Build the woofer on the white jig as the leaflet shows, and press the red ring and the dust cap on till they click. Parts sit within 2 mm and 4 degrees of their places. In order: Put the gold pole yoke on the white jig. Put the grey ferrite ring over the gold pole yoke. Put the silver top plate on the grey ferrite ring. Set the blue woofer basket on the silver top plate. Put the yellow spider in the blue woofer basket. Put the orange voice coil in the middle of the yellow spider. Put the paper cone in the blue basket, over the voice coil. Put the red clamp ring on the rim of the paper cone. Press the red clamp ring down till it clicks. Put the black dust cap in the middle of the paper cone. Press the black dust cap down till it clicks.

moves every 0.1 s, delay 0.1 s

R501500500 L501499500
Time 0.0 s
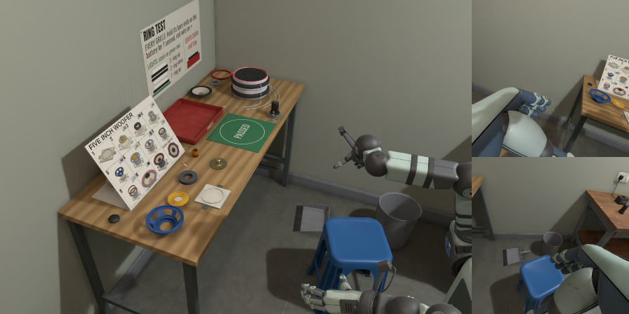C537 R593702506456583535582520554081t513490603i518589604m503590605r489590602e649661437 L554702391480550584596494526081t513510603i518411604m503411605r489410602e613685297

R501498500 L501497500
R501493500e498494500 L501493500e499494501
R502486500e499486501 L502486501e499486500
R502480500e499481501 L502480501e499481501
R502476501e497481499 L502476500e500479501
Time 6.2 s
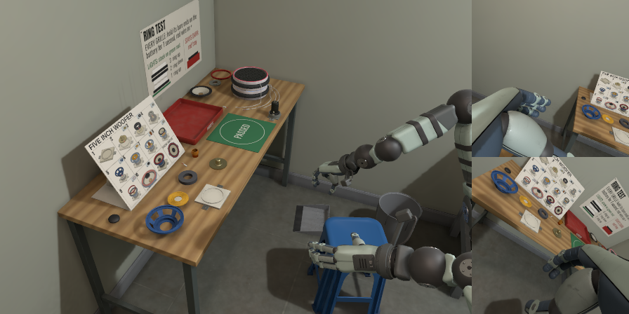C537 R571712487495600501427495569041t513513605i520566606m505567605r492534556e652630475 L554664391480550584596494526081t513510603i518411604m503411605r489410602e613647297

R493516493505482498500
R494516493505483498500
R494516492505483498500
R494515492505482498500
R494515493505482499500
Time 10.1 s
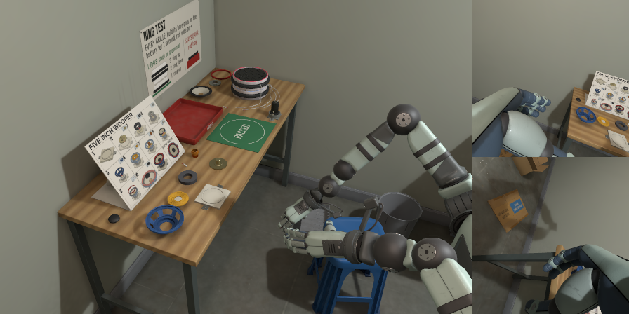C537 R545749483476591533418500442041t513513605i520566606m505567605r492534556e623651492 L540664402484550585597494522081t513510603i518411604m503411605r489410602e597647304

B543492481
L500500501 B546491480
B549491478
B552491477
B554490476
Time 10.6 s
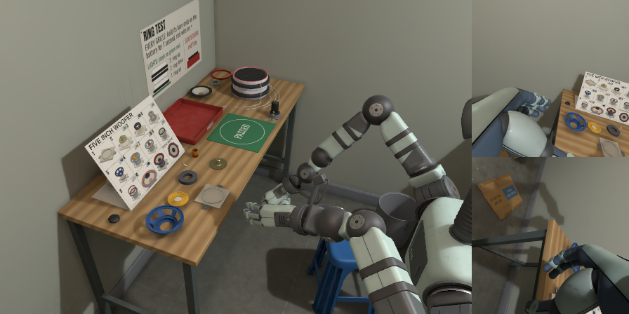C537 R530749502479591535414500449041t513513605i520566606m505567605r492534556e608651506 L518664422490550586599494514081t513510603i518411604m503411605r489410602e569647319

B556489475
B557489475
B558490474
B558490474
B558489474
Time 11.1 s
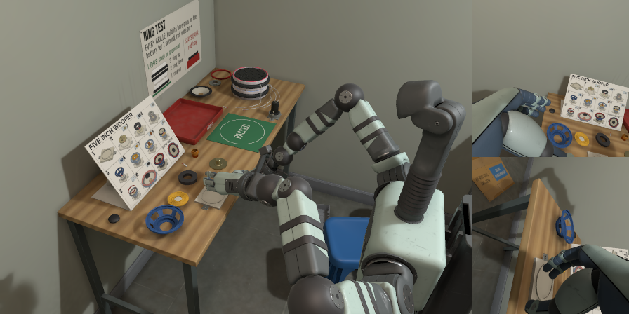C537 R512749529482591537409500457041t513513605i520566606m505567605r492534556e591651524 L493664450499550587600494505081t513510603i518411604m503411605r489410602e534647342

B558489475
B557489475
R501500500 B555490475
B553490476
B551491478
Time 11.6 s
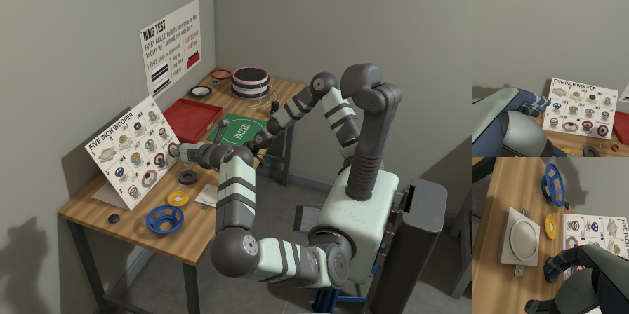C537 R497749556486591538406500466041t513513605i520566606m505567605r492534556e575651544 L470664480507550586600494495081t513510603i518411604m503411605r489410602e501647369

B548491479
B544492480
B540492482
B537493484
B533494485
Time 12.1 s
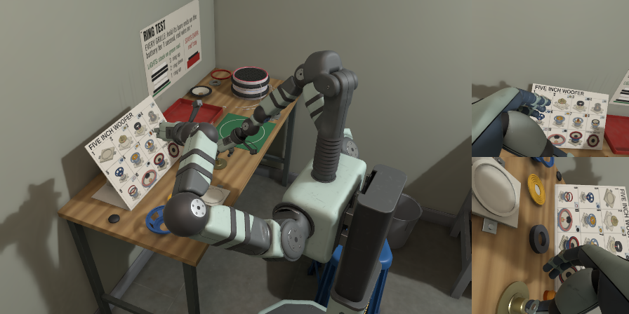C537 R488749579489591539404500474041t513513605i520566606m505567605r492534556e564651561 L455664505514550586599494487081t513510603i518411604m503411605r489410602e476647392

B528496487
B523496490
B518497492
B513498494
B508499496
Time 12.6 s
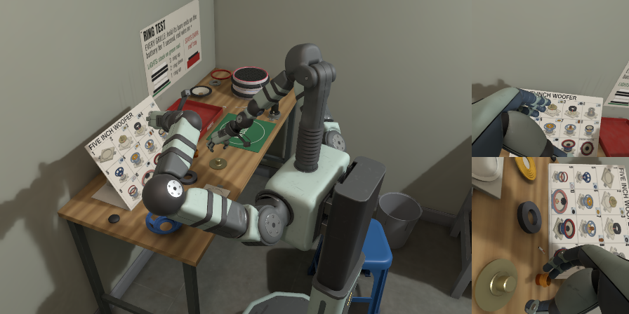C537 R483749591491591540403500478041t513513605i520566606m505567605r492534556e558651572 L447664519517550585598494483081t513510603i518411604m503411605r489410602e463647407

hold
hold
R501501499
R500511499
R499522500
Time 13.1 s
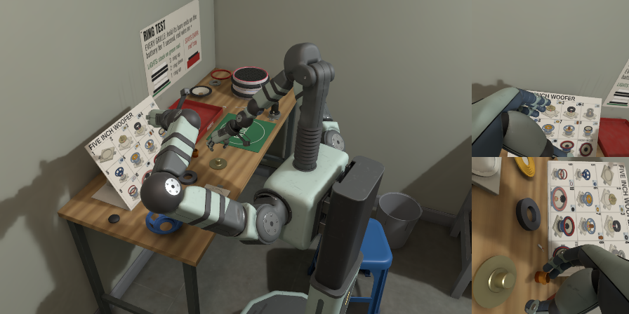C537 R483749592491591540402500478041t513513605i520566606m505567605r492534556e557651573 L447664520518550585598495483081t513510603i518411604m503411605r489410602e461647409

R499530500
R500533499500501500500
R500527499
R501518499
R501508499
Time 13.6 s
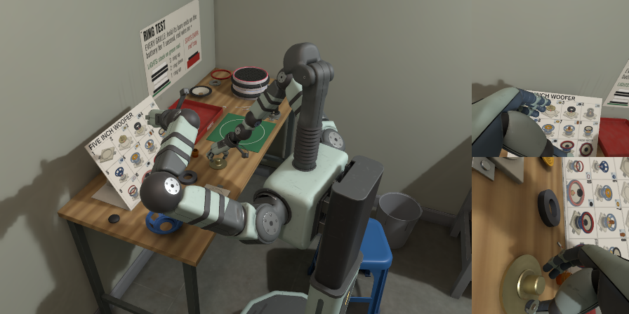C537 R482765593491591540402500479041t513513605i520566606m505567605r492534556e551661577 L447664520518550585598494483081t513510603i518411604m503411605r489410602e461647409

R501502499
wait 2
Rt500504500i500496500m500496500
Rt500506500i500495500m500495500
Ri500494500m500495500
Rt500505500i500494500m500495500
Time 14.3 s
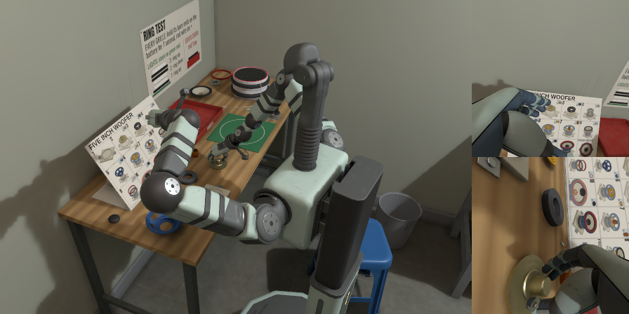C537 R482766593491591540402500479034t513517605i520563606m505563605r492534556e550663577 L447664520518550585598494483081t513510603i518411604m503411605r489410602e461647409

Rt500504500i500494500m500495500
Rt500504500i500494500m500495500
Rt500504500i500494500m500495500
Rt500504500i500494500m500495500
Rt499500500i500499500m500495500
